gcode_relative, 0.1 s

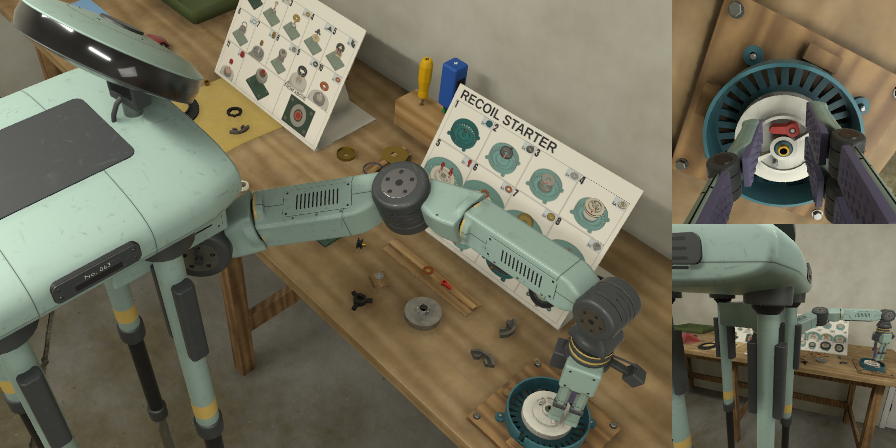R 514 -595 81, 0 0 -100, -91 -42 0, 30. Base. Camera -199 -854 1163, 46 53 -71, 76 -65 0

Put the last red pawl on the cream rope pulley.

G91 G1 X-0.2 Y0.1 Z3.7
